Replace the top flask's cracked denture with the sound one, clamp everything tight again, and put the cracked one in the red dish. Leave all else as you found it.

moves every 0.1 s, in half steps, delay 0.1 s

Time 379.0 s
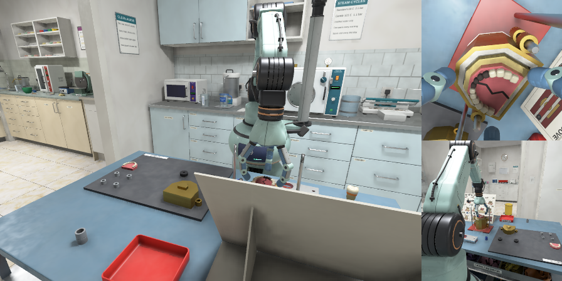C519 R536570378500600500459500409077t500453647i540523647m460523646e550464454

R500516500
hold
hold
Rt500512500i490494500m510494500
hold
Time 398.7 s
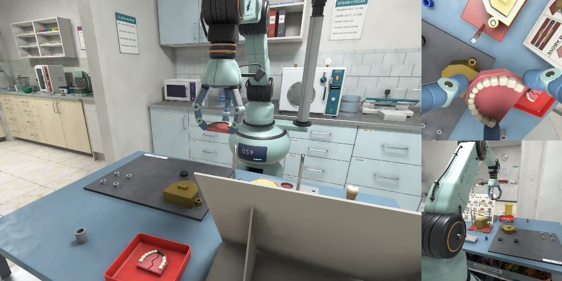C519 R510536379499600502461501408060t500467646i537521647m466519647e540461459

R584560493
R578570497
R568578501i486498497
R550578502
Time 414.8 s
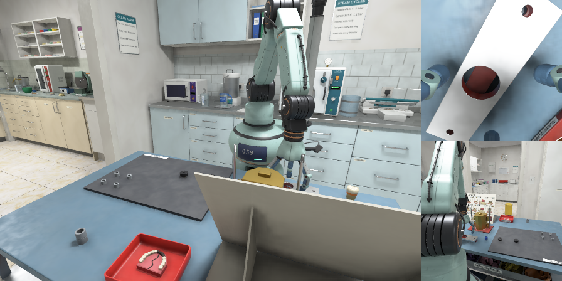C519 R566594412500600500458500409090t500447646i546526647m454527646e562458459

R500516500
hold
hold
Rt500506500i495497500m505497500
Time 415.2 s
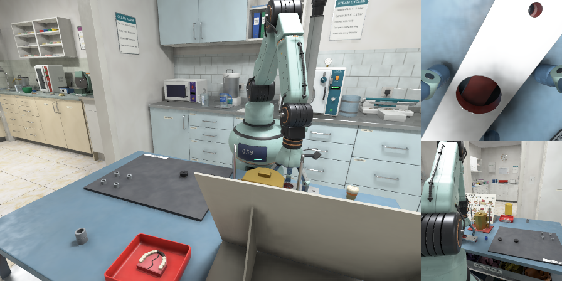C519 R566599412500600500458500409090t500447646i546526647m454527646e562460456

Rt500512500i490494500m511494500
Rt500512500i490494500m511494500
Rt500499500i490494500m510494500
Ri490493500m498500500
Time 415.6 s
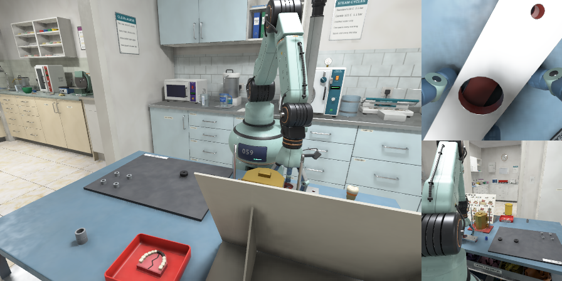C519 R566598412500600500457500409073t500454647i538523647m463523647e562460456

Rt500504499i499498499m501498499
Rt500512499i499498499m504496499
Rt500514498i493494497m512493497
Ri490492497
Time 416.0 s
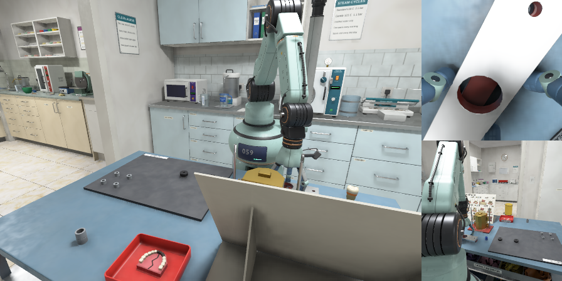C519 R566599412500600500457500409070t500454647i535522646m464522646e562460456

Ri490492497m510492498
Ri492492498m505492499
Ri494492498
Ri496492499
R500498500
R500484500
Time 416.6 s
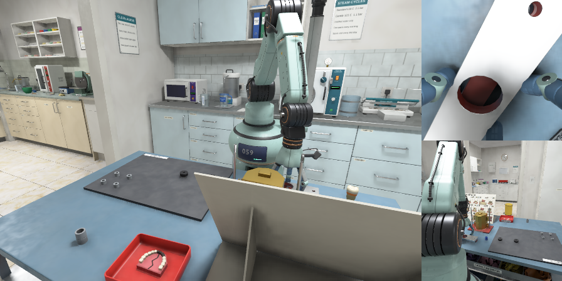C519 R566598412500600500458500409064t500454647i531521646m469521646e562460456

R500466498t500512498m503491498
R496442494
R491420488
R483410477500498500500
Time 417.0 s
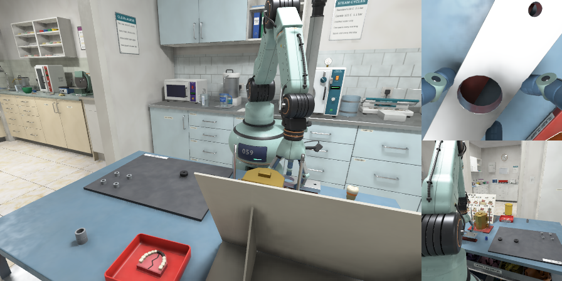C519 R565587410500600500458500409064t500454647i530521646m469521646e561454463

R475408467i497491498m503492499
R470412459
R466414453
R464420448
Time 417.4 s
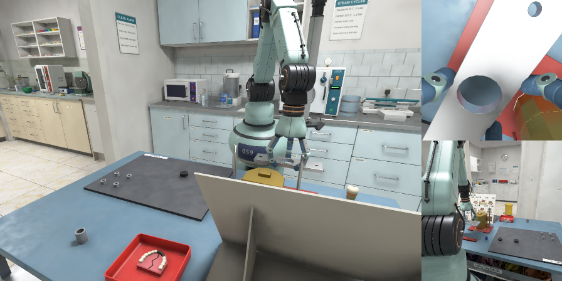C519 R558567402500600500458500409064t500453647i530520646m469521646e559449470

R462420444500498500500
R460426444
R460428444
R466440453i498491499m502492499
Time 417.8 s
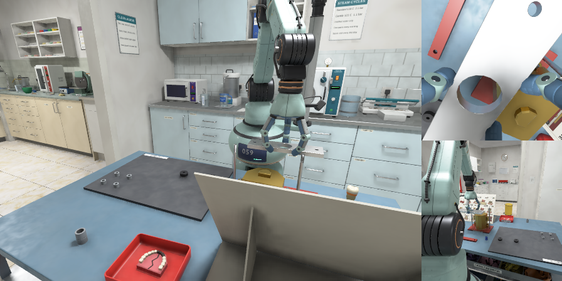C519 R551552390500600500459500409064t500453647i530520646m469521646e557450469

R477460467
R485474479
R492486490
R498494496500498500500
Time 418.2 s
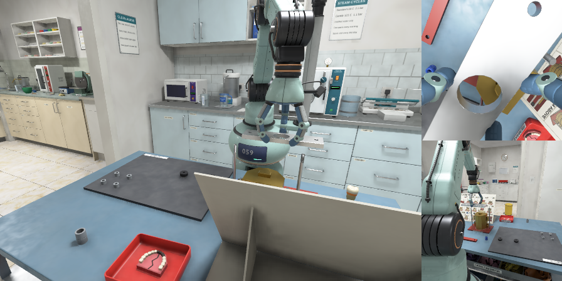C519 R546544384500600500459500409065t500453647i531520646m468521646e555452466

Rm501492499
hold
hold
R483500487500502500500
R465502475
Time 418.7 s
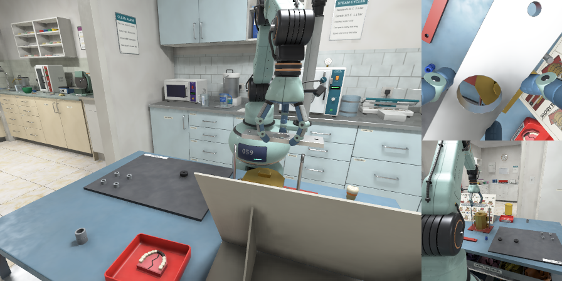C519 R546544383500600500460500408065t500453647i531520646m468520646e554453465

R457502466500502500500m500492499
R457502468
R471506479500502502500
R485508487
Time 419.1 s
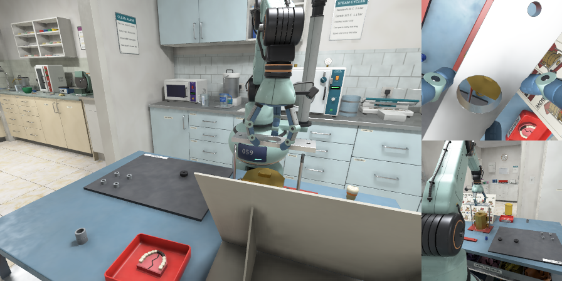C519 R538545377500600500459500409065t500453647i531520646m468520646e551457460

R492506494
R496502498i495495498m507494498
hold
R500498500
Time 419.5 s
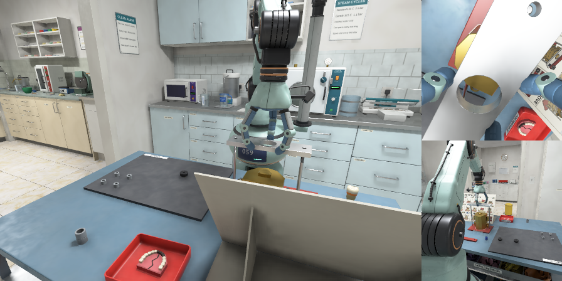C519 R535547375499600500458500409065t500453647i530520646m468520646e550459458

hold
hold
R500502500
R502504502500498498500i496493498m505492498
R502506502
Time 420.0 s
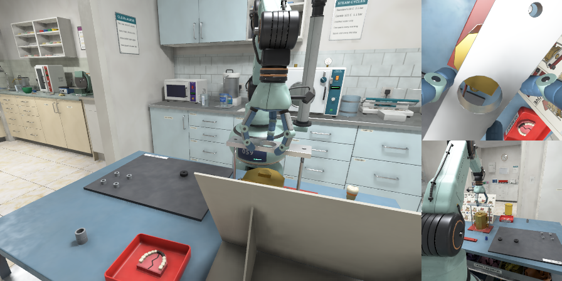C519 R535547375499600500458500409064t500454647i530521646m469521646e550460458

R500506500
R500504500
hold
Ri497492498
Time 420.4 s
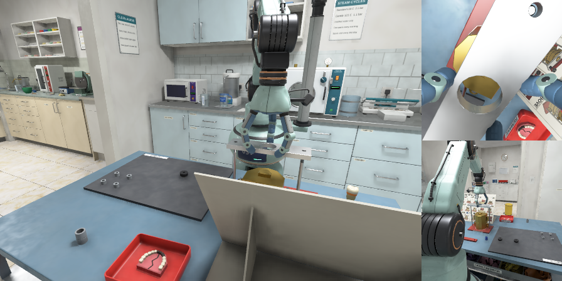C519 R535548375500600500459500409064t500454647i530521645m469521646e550460458

hold
R500500500
R500508500
R500516500
R500524500
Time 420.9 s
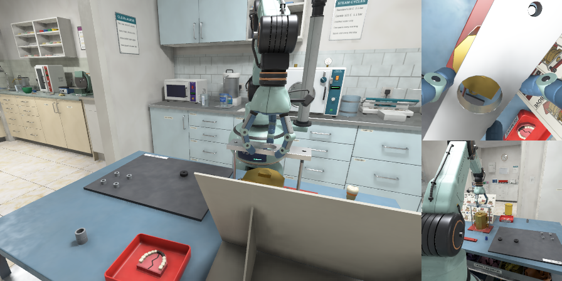C519 R535549375500600500459500409064t500454647i530521645m470521646e550460458

R500524500i497492499m504491498
R500514500
hold
hold
